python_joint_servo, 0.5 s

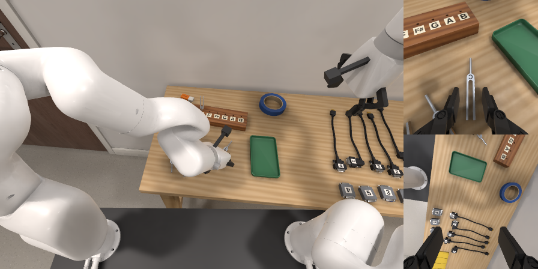R joints 48 -49 -36 127 -23 92 -81, 362 -371 1096, 5 8 -100, 98 19 7, 89. L joints 15 9 37 140 -110 16 121, 335 -63 829, 51 -36 -78, -58 -82 0, 40. Camera -31 1 1494, 56 1 -83, 1 -100 0
right.servo_j([0.837, -0.863, -0.628, 2.208, -0.408, 1.601, -1.417])
right.gripper.move(0.089)
left.servo_j([0.268, 0.162, 0.653, 2.439, -1.918, 0.281, 2.107])
left.gripper.move(0.040)

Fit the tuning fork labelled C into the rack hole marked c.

left.servo_j([0.268, 0.162, 0.653, 2.439, -1.920, 0.281, 2.109])
left.gripper.move(0.000)
